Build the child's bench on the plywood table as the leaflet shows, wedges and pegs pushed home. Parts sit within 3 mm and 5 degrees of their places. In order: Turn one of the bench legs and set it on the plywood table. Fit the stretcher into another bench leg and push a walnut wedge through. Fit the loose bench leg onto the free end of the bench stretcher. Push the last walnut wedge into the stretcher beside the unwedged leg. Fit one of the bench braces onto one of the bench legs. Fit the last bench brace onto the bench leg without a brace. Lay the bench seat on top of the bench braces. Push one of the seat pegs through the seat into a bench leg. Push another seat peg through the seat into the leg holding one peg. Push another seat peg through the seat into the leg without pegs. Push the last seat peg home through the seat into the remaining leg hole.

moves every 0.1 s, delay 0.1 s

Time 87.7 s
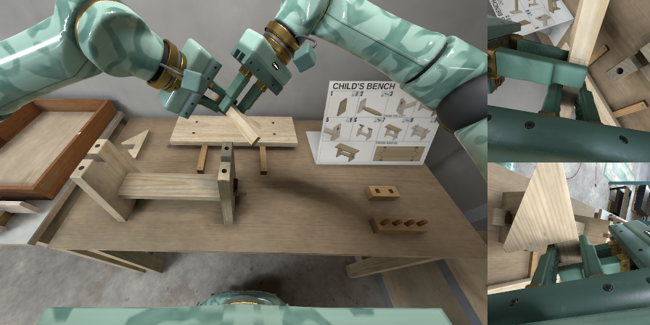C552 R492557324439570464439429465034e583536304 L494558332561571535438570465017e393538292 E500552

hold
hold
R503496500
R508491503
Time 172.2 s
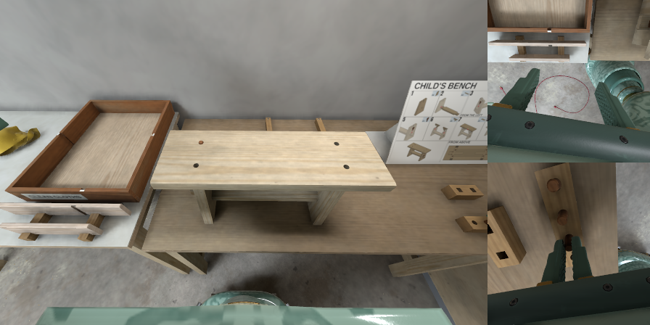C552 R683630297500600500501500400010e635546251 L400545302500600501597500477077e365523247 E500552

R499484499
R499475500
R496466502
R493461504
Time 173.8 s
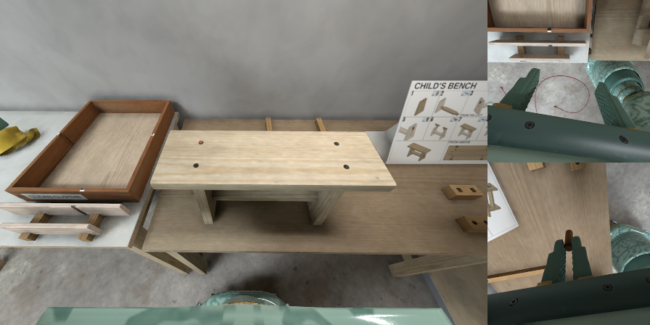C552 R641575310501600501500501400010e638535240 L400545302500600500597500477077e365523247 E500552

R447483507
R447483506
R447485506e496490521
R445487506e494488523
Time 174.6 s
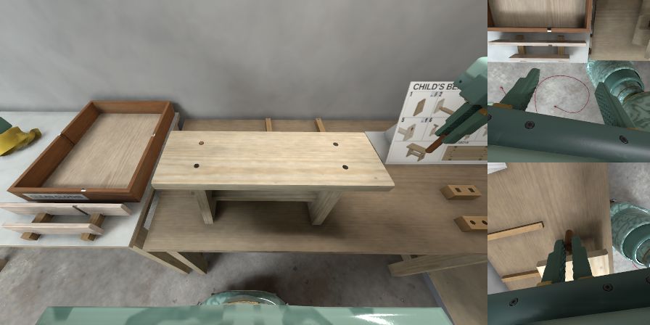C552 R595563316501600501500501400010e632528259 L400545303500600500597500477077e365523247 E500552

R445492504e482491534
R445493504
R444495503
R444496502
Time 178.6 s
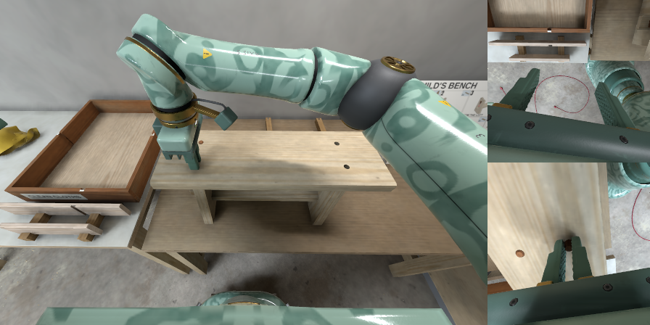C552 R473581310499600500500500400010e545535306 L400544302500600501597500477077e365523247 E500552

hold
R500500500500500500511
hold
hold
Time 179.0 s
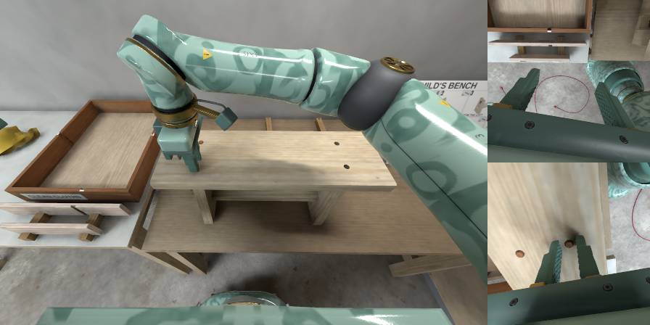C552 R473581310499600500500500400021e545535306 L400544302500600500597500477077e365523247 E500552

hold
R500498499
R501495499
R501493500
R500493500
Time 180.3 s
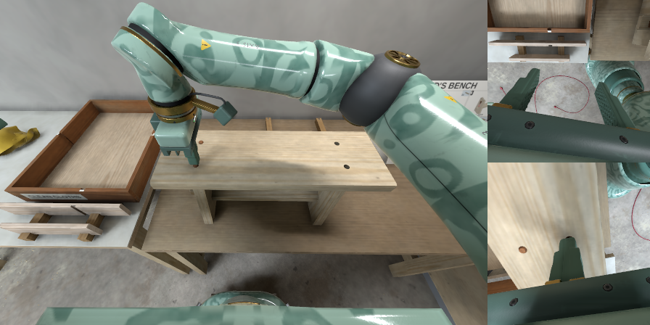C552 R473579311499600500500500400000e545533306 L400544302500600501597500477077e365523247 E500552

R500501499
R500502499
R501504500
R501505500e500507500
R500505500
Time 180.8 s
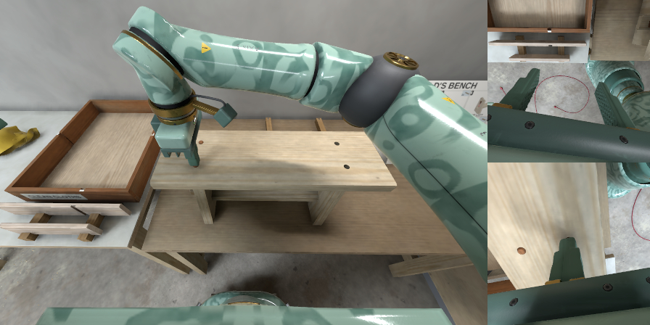C552 R473580311499600500500500400000e545535306 L400544302500600501597500477077e365523247 E500552

R500503499
hold
R500502500
hold
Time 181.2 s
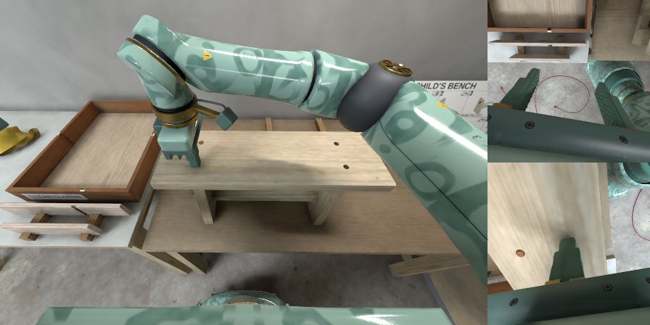C552 R473581311499600500500500400000e545535306 L400545302500600501597500477077e365523247 E500552

hold
R501496500
R501490500500500500510
R505481502500500500506
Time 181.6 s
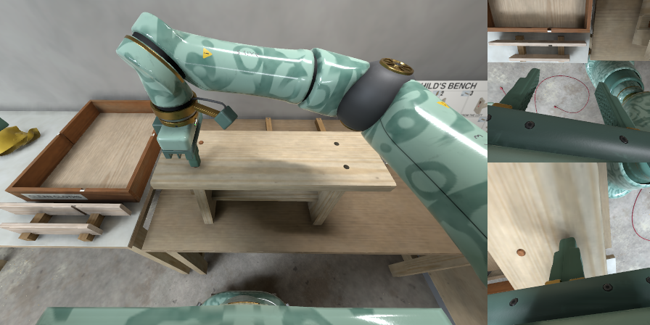C552 R473579311499600500500500400010e545534306 L400545302500600500597500477077e365523247 E500552

R512475506
R525478511
R538484515500500500507
R548489515e544494502
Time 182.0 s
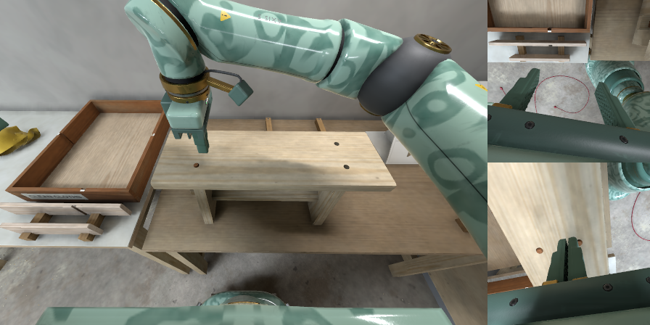C552 R483570316499600500500500400004e554528307 L400545302500600501597500477077e365523247 E500552

R553492511500500500507e548499500
R554495507e549501497
R555496505
R555497504
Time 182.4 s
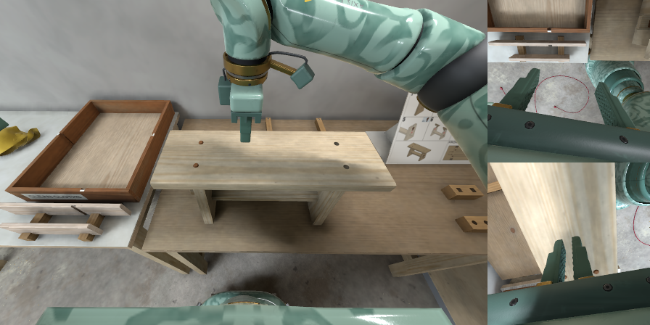C552 R506568320499600500500500400011e576527306 L400545302500600501597500477077e365523247 E500552

R556499503500500499505
R556500502
R556500501499500499503
R557500500
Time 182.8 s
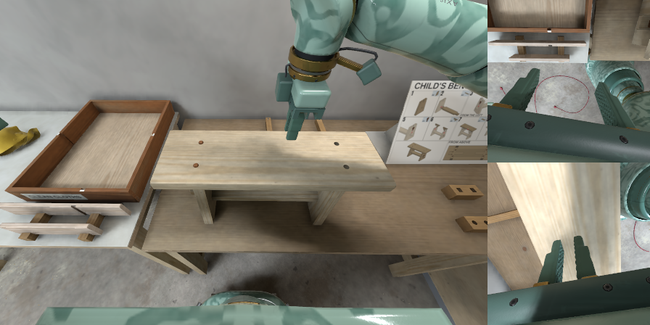C552 R531568321499600500500500400019e598527297 L400545302500600501597500477077e365523247 E500552

R556502500500500499503e542502472
R555503500e538505471
R556503499500500500503
R556504498
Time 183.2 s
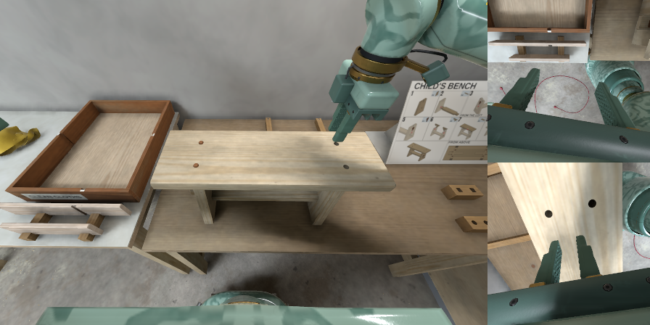C552 R555569321499600500500501400025e616528284 L400545302500600500597500477077e365523247 E500552

R555504498500500499503
R555506498
R555507498
R555508497
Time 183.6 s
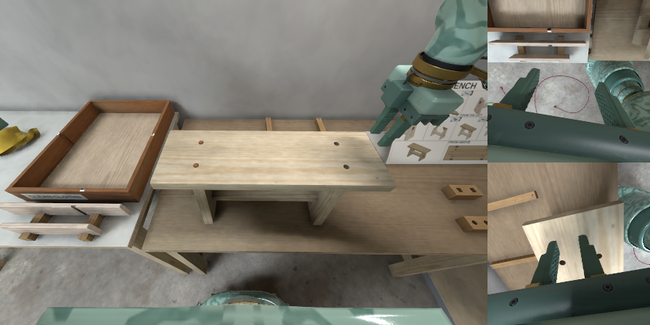C552 R580571321499600500500500400028e628530268 L400545302500600501597500477077e365523247 E500552

R555508497500500500503
R555509496
R554511495
R553514495
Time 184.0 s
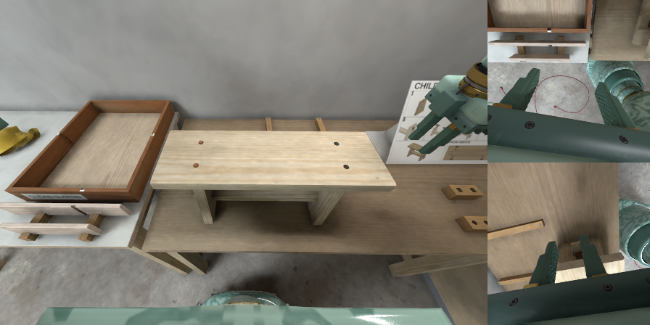C552 R603575319499600500500500400031e635532254 L400545302500600501597500477077e365523247 E500552

R554516495
R554517494
R552517494500500499503
R550521493
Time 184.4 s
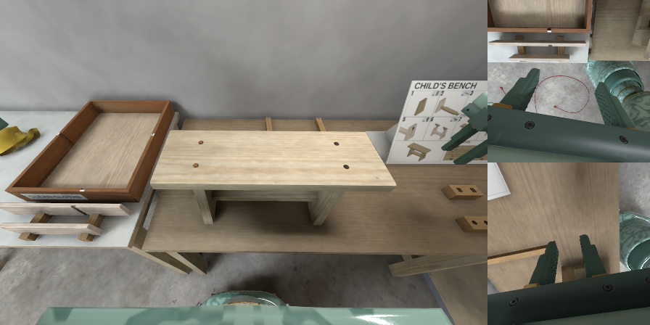C552 R627583317499600500501500400034e637535245 L400544302500600501597500477077e365523247 E500552

R548524492
R546528491
R544532490
R538535490
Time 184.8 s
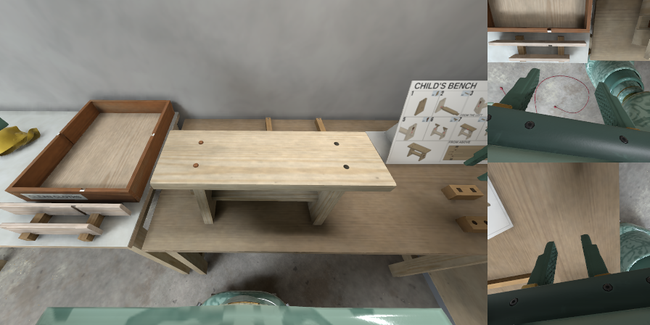C552 R647595313499600500501500400034e638537241 L400544302500600501597500477077e365523247 E500552

R532539489
R525543488
R520544488
R514535491
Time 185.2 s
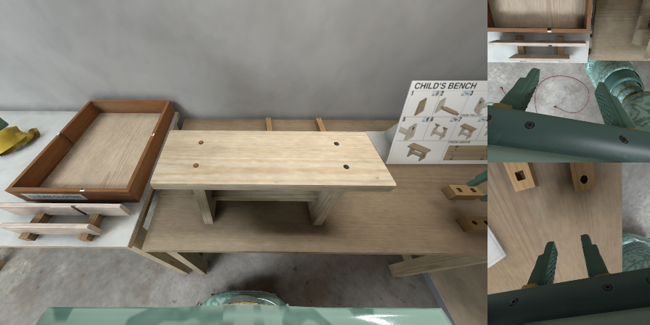C552 R660614307500600500501500400034e638540241 L400544302500600501597500477077e365523247 E500552

R508523494
R504511497
R501503499
hold
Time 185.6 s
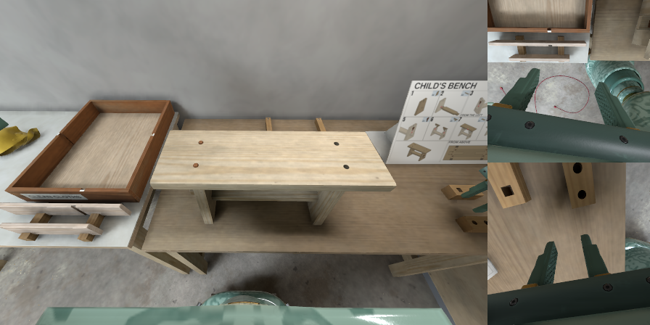C552 R662620306500600500500500400034e638541242 L400544302500600501597500477077e365523247 E500552

hold
hold
hold
R499499500
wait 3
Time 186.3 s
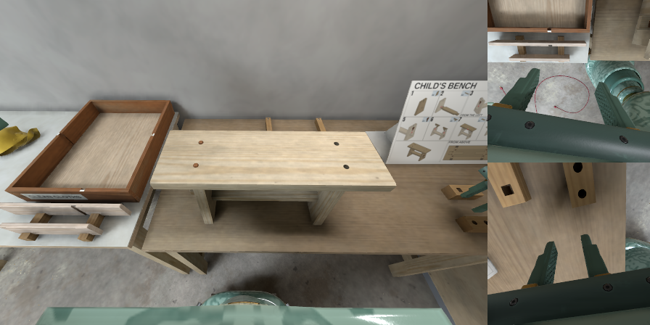C552 R662620306500600500500500400034e638541242 L400545302500600501597500477077e365523247 E500552

B499497500
B497490500
B495480500
B492471500
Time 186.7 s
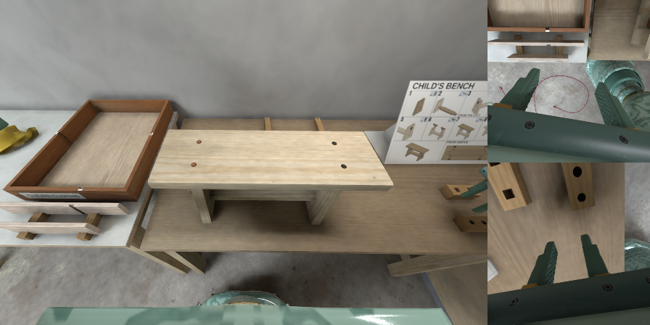C552 R662619306500600500500500400034e639541241 L400545302500600500597500477077e366523247 E500552

R502501500 B490464500
B490461500
B490461500
B490464500
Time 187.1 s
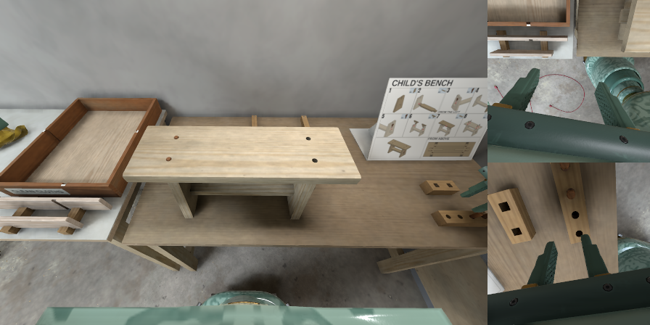C552 R662620306500600500500500400034e638541242 L400545302500600501597500477077e365523247 E500552

B492471500
B494479499
B497490499
hold
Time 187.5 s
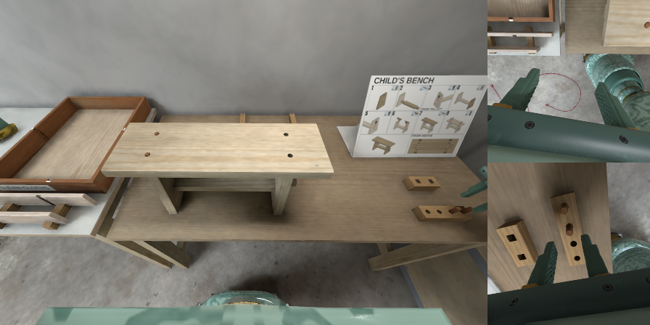C552 R661620306500600500500500400034e637541242 L400544302500600501597501477077e364523247 E500552

hold
R499503500500500500493 B500500500
R500510499500500500492
R500516499
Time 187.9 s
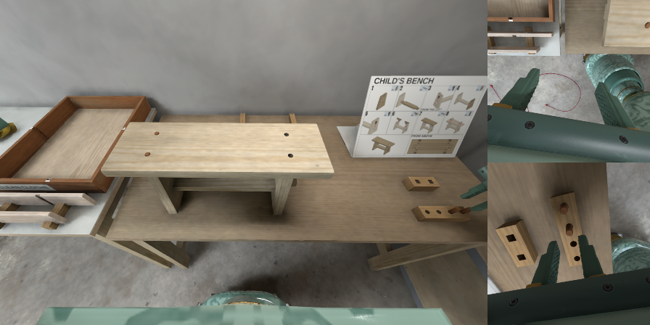C552 R661622306500600500500500400026e638541242 L400544302500600501597500477077e365523247 E500552

R500518499
R499516500
R499513500
R500509500
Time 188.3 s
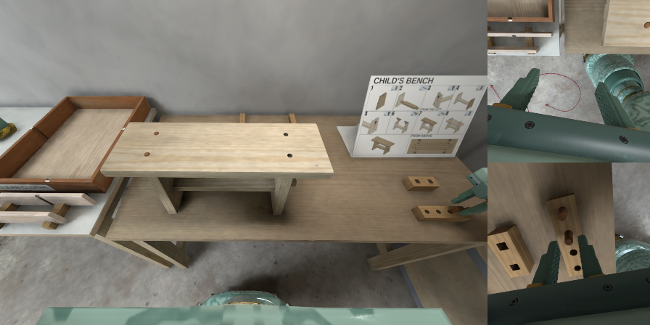C552 R661629306500600500500500400026e637543245 L400545302500600501597500477077e365523247 E500552

R501505500
R500501500
hold
R500500499500500499474
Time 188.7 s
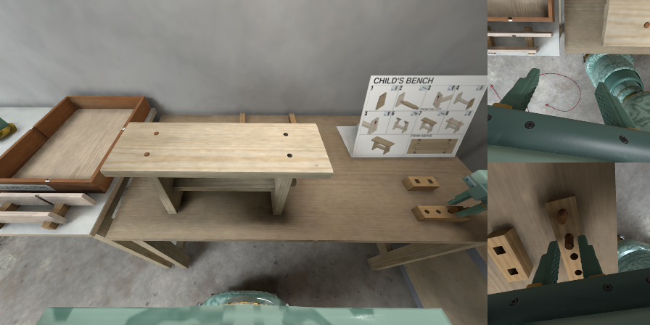C552 R661630306500600500500500400026e637543245 L400545302500600501597500477077e365523247 E500552

hold
hold
hold
hold
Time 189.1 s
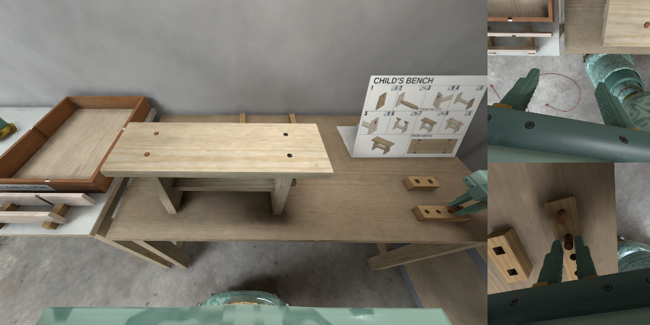C552 R661631306501600500500500400010e637543245 L400545302500600501597500477077e365523247 E500552

hold
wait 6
R500496500
R500492499
R500484499
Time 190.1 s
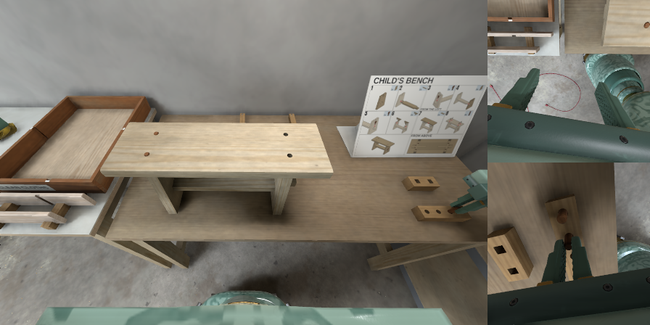C552 R661629306501600500500500400010e637543245 L400545302500600501597500477077e365523247 E500552

R499477500
R493471501
R485467502
R474466506
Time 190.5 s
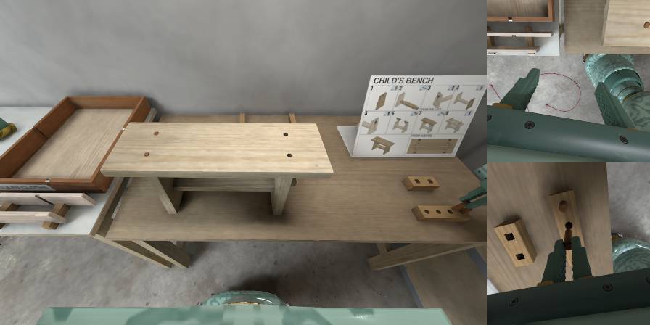C552 R658617306501600500500500400010e638540240 L400545302500600500597500477077e365523247 E500552

R464469508
R458473510
R455475510
R453475511
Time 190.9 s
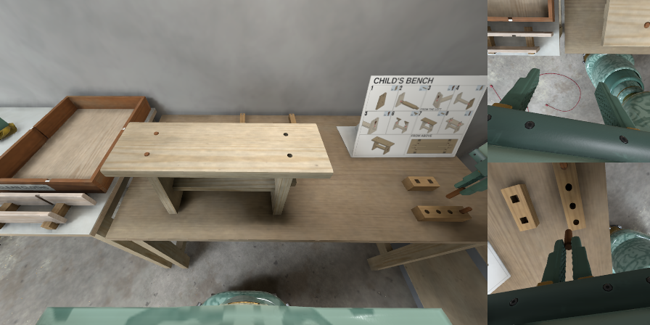C552 R641604311501600500500500400010e638538239 L400545302500600500597500477077e365523247 E500552

R453476511
R452477511
R453477511
R452477512
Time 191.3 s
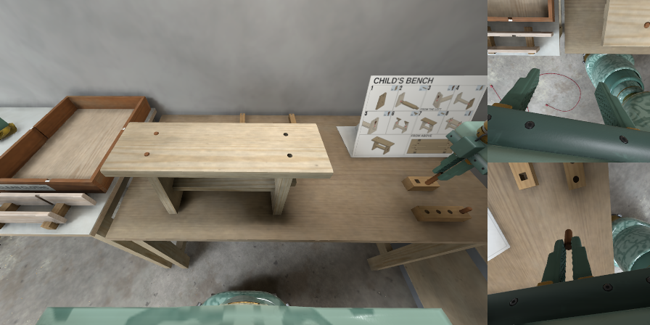C552 R620594315501600500500500400010e637538245 L400545302500600500597500477077e365523247 E500552

R452478512e494494526
R452478511
R452478511
R452480511
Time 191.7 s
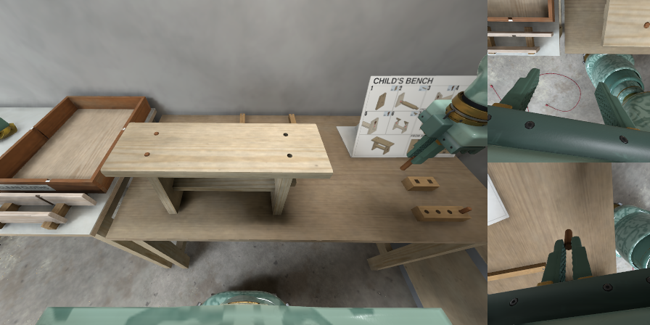C552 R599585321501600500500500400010e634536258 L400545303500600501597500477077e365523247 E500552

R452480512
R451480511
R452480511
R451481511
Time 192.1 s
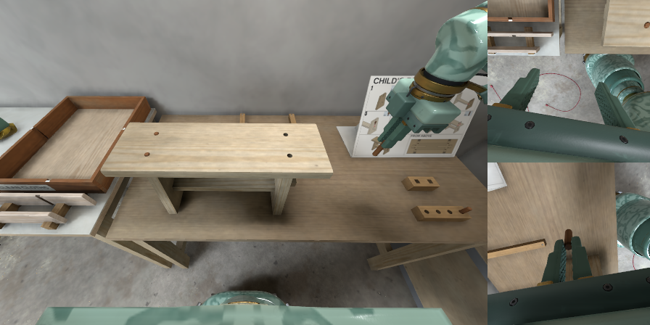C552 R578576326501600500500500400010e626532273 L400545302500600501597500477077e365523247 E500552

R451482511
R451483512
R451484512
R450485512
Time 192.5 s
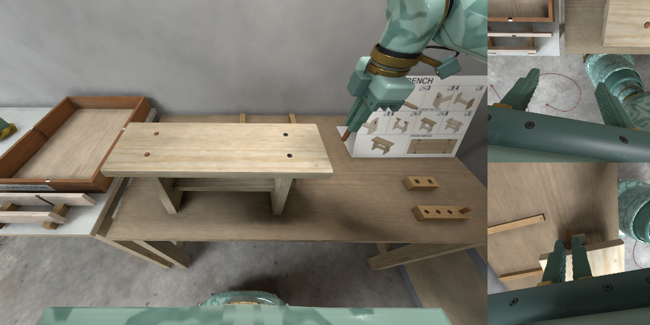C552 R556569331501600500500500400010e612528288 L400545302500600501597500477077e365523247 E500552

R451488511
R453493511
R457498510
R467503508
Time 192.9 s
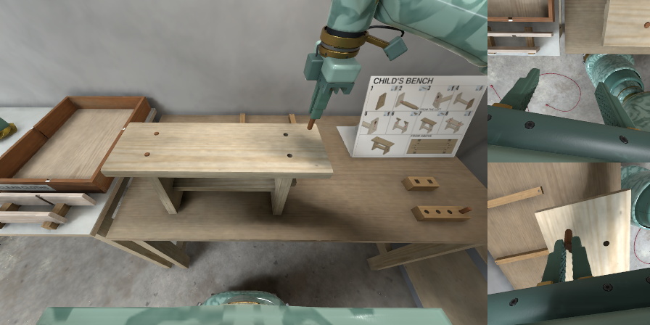C552 R535565336501600500500500400010e595525299 L400545302500600501597500477077e365523247 E500552

R479505505
R491504502
hold
hold
